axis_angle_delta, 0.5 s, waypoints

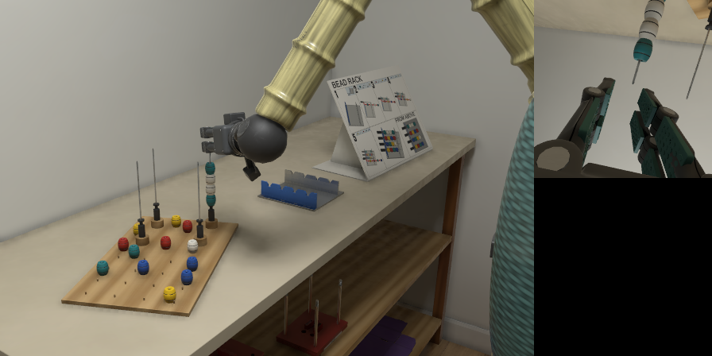R 775 -55 218, 80 -55 -24, 56 83 1, 32. Base. Camera 97 914 541, 47 -82 -33, -87 -50 1

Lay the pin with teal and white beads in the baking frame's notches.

position: 2.5 -1.0 -1.7; rotation: -0.86 -0.52 0.02 0.3; gripper: 2.6
base: 0.0 0.0 0.0
